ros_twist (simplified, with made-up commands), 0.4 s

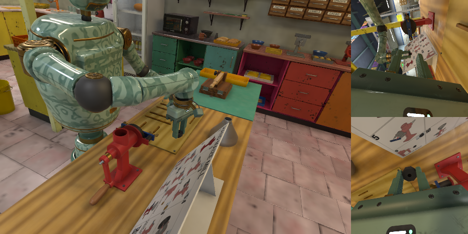R 511 -121 180, 0 1 -100, -41 -91 -1, 31. L 369 158 152, 1 -100 0, 39 0 -92, 34. Base. Camera 645 -735 622, -21 83 -51, 95 30 10

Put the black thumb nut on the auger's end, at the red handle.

right_twist: {linear: {x: -0.004, y: -0.004, z: 0.054}, angular: {x: 0.13, y: -0.01, z: 0.02}}
right_gripper: {position: 0.000}
left_twist: {linear: {x: -0.003, y: -0.087, z: -0.003}, angular: {x: -0.01, y: 0.13, z: -0.05}}
left_gripper: {position: 0.110}
cmd_vel: {linear: {x: 0.000, y: 0.000}, angular: {z: 0.000}}
